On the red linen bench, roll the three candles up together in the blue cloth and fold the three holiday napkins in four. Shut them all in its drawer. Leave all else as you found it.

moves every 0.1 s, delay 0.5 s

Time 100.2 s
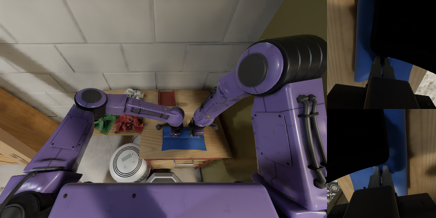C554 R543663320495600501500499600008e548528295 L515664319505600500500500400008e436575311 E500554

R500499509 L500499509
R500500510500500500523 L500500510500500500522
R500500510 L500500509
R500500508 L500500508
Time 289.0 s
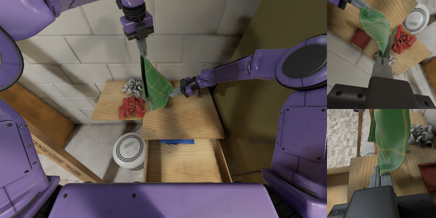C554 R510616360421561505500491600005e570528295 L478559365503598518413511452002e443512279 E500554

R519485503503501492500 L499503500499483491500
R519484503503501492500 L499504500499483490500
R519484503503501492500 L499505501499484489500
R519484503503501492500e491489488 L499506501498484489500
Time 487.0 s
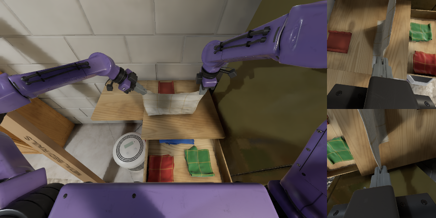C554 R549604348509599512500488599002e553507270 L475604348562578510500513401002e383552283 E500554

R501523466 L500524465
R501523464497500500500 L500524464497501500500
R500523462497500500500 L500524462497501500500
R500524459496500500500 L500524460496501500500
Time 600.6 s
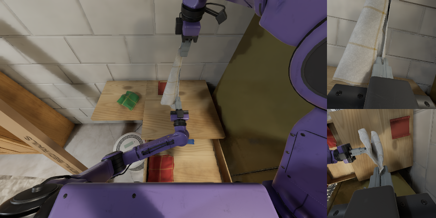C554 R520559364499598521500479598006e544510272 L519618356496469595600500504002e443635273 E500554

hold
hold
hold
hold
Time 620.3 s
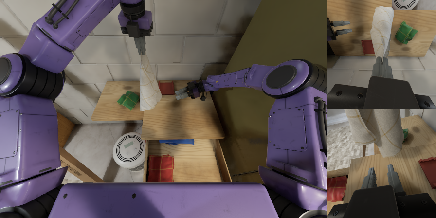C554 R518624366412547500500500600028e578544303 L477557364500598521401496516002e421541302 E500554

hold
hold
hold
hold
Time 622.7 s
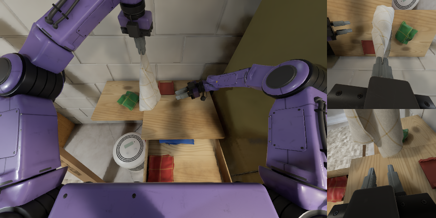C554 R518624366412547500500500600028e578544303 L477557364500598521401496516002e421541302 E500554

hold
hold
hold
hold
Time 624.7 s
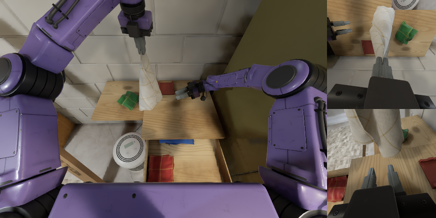C554 R518624366412547500500500600028e578544303 L477557364500598521401496516002e421541302 E500554

hold
hold
hold
hold
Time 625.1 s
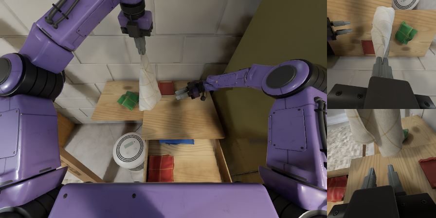C554 R518624366412547500500500600028e578544303 L477557364500598521401496516002e421541302 E500554

hold
hold
hold
hold
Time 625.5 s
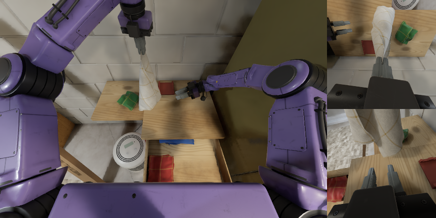C554 R518624366412547500500500600028e578544303 L477557364500598521401496516002e421541302 E500554

hold
hold
hold
hold
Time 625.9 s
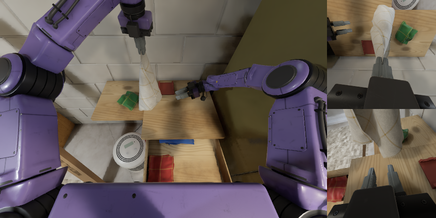C554 R518624366412547500500500600028e578544303 L477557364500598521401496516002e421541302 E500554

hold
hold
hold
hold
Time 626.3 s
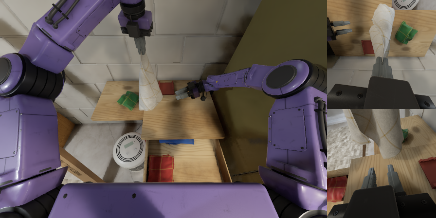C554 R518624366412547500500500600028e578544303 L477557364500598521401496516002e421541302 E500554

hold
hold
hold
hold
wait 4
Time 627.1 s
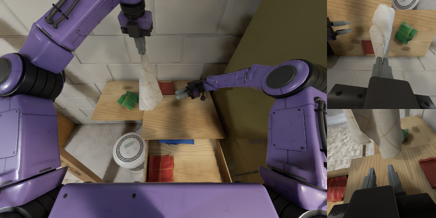C554 R518624366412547500500500600028e578544303 L477557364500598521401496516002e421541302 E500554

hold
hold
hold
hold
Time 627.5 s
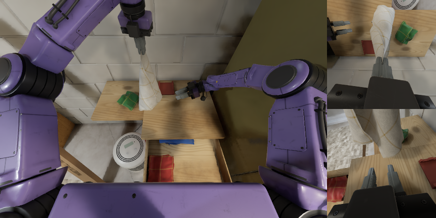C554 R518624366412547500500500600028e578544303 L477557364500598521401496516002e421541302 E500554

hold
hold
R500500499 L500500500500497499500e501504502
R500500498500501501500 L500500500500494498500e501502501
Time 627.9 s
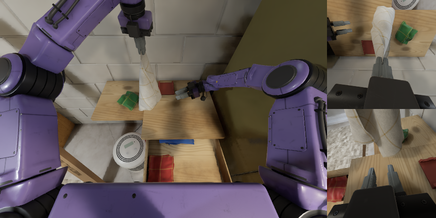C554 R518624366412547500500500600028e578544303 L477557364500598521401496516002e421541302 E500554

R499500497 L500500500500491498500
R498500497 L500500500500488498500
R498499496500501500500 L500499500500486497500
R498499496500502500500 L500499500500485496500
R498499495500502501500 L500500501500483496500
R498499496500502501500 L500500501500482496500
R498499495500502501500 L500500501500480496500
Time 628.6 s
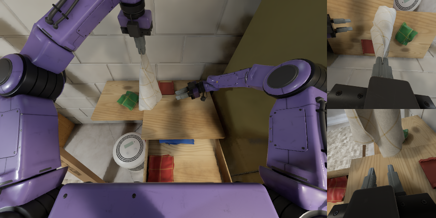C554 R518624366412547500500500600028e579544303 L477556364500598521401498511002e422541302 E500554

R498499495 L501499501500480496500
R498499494500502501500 L500500501500479495500e500496499
R497499494500502501500 L500500500500478495500
R497499494500502501500 L500500501500478495500
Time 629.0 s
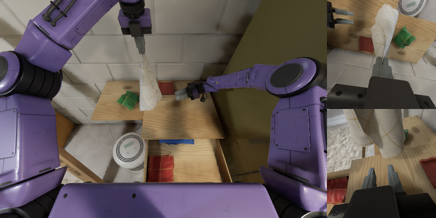C554 R518624364411546502502500600028e579543302 L477556364500598521400502494002e421539301 E500554

R497499494500502500500 L500500501500478495500
R497499494500502501500 L500500501500478495500
R497499494500502501500 L500499500500477495500
R497499494500502501500 L500499500500478495500
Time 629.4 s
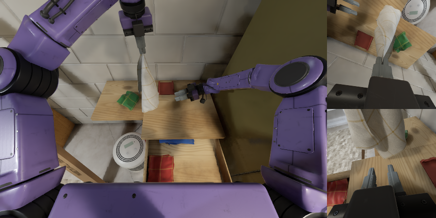C554 R517624363411545504505500600028e580541301 L477556364500598521406507467002e421537300 E500554

R497499494500502501500 L500500501500478496500e502496498
R497499495501502500500 L500500501500479496500
R497500495500502500503 L500500501500479496500
R497499495500502500500 L500500501500480495500
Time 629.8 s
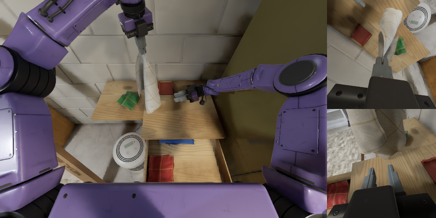C554 R516624361411545506507500600028e581540300 L477557365500598521416512447002e422536299 E500554

R496499494500502501500 L500500501500480495500
R495498494e499496498 L500500501500480495500
R495499494500502501500 L500499501500479496500
R494499494500502501500 L500500501500478495500
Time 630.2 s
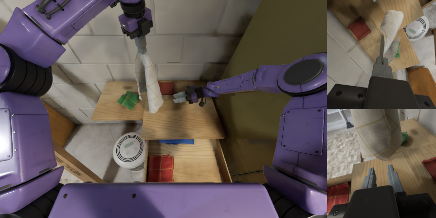C554 R515623359410544508509500600028e582539299 L477557365500598521433516427002e422534298 E500554

R494500494500502501500 L500500501500477495500e502496498
R494499494500502501500 L501499501500477495500
R494499494500502500500 L500500501499477495500
R493498494500502500500 L500500502500477495500
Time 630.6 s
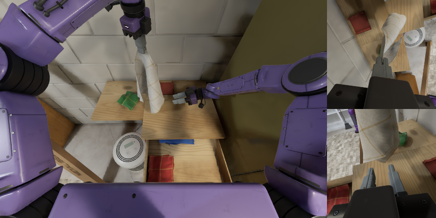C554 R513623357410543510512500599031e583538298 L477557365500598521453519414002e422532297 E500554

R493498494500502501500 L500500501500477495500
R493498494500502501500 L501499501500477495500
R494499494500502501500 L500499501500478495500
R494499494500502501500 L500499501500479496500e502498499
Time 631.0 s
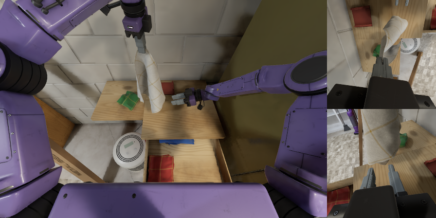C554 R511623355410542513514500599031e583537297 L477557366500598521479521405002e423530296 E500554

R494499495500502501500 L500500501500480496500
R493499495500502500500 L500501501500482496500
R494499495500502500500 L500500501500483496500
R495499496 L500500501500485496500
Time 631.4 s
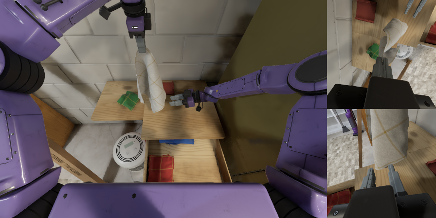C554 R509622353410542515516500599031e583536297 L477557366500598521506521402002e424528295 E500554

R496499496500501501500 L500499501500486497500
R497499497501501501500 L500499501500489498500
R497500498 L500499500500491498500
R498500498
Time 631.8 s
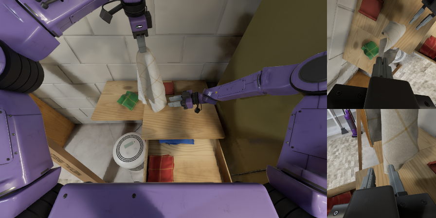C554 R506622351410541517519500598031e584535296 L477557367500598521533520408002e425527294 E500554

hold
L500500500
hold
hold
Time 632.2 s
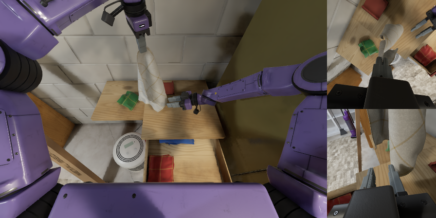C554 R505622350410540518520500598031e585535296 L477557367500598521546518413002e426526294 E500554

hold
hold
hold
hold
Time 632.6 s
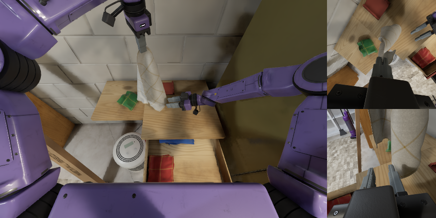C554 R505622350410540519521500598031e585535296 L477557367500598521550518415002e426526293 E500554

hold
hold
hold
hold
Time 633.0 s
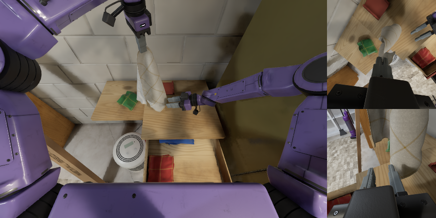C554 R505622350410540519521500598031e585535296 L477557367500598521550518415002e426526293 E500554

hold
hold
hold
hold
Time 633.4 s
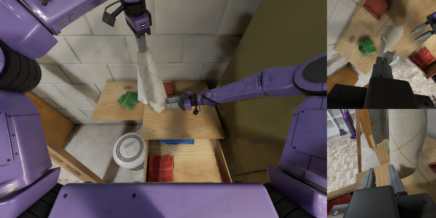C554 R505622350410540519521500598031e585535296 L477557367500598521550518415002e426526293 E500554

hold
hold
hold
hold
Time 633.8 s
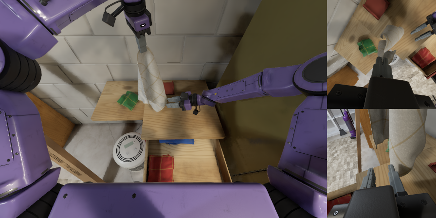C554 R505622350410540519521500598031e585535296 L477557367500598521550518415002e426526293 E500554

hold
hold
hold
hold
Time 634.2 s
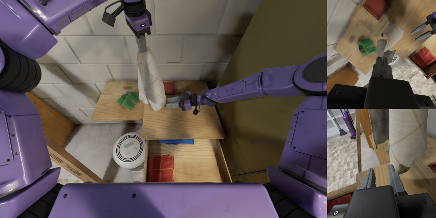C554 R505622350410540519521500598031e585535296 L477557367500598521550518415002e426526293 E500554

hold
hold
hold
hold
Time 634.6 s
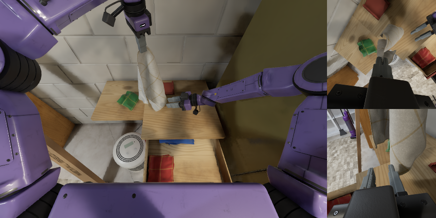C554 R505622350410540519521500598031e585535296 L477557367500598521550518415002e426526293 E500554

hold
hold
hold
hold
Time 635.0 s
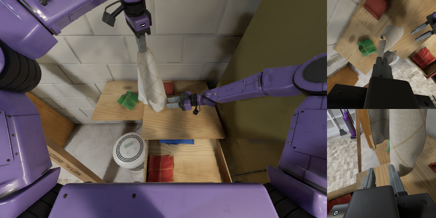C554 R505622350410540519521500598031e585535296 L477557367500598521550518415002e426526293 E500554

hold
hold
hold
hold
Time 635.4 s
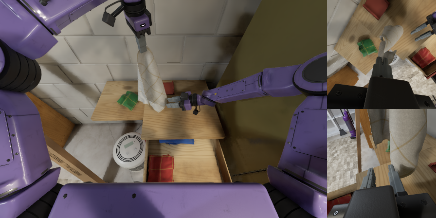C554 R505622350410540519521500598031e585535296 L477557367500598521550518415002e426526293 E500554

hold
hold
hold
hold
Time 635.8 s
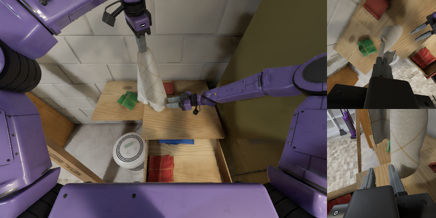C554 R505622350410540519521500598031e585535296 L477557367500598521550518415002e426526293 E500554

hold
hold
hold
hold
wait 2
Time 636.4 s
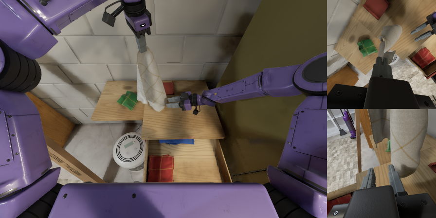C554 R505622350410540519521500598031e585535296 L477557367500598521550518415002e426526293 E500554

hold
hold
hold
hold
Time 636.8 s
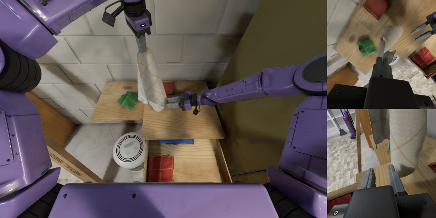C554 R505622350410540519521500598031e585535296 L477557367500598521550518415002e426526293 E500554

hold
hold
hold
hold
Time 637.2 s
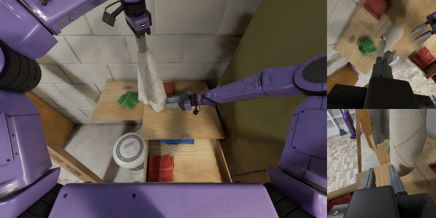C554 R505622350410540519521500598031e585535296 L477557367500598521550518415002e426526293 E500554

hold
hold
hold
hold
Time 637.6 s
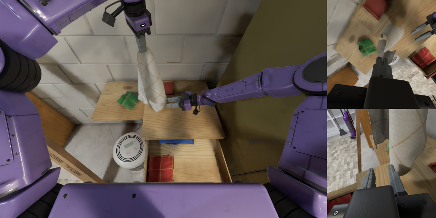C554 R505622350410540519521500598031e585535296 L477557367500598521550518415002e426526293 E500554

R494500498500502500500
R486501496500503500497
R478502493500504501500e496503503
R473503492500505501500e495506505
R471503493500506502500e495508507
R471503495500506502500e496510508
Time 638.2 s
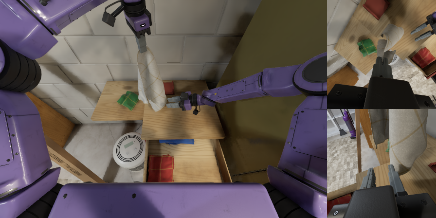C554 R504622350410540519521500598031e585535296 L477557367500598521550518415002e426526293 E500554

R473503498500505502500
R475504501500504502500
R476503504501504502500
R477503505501504502500
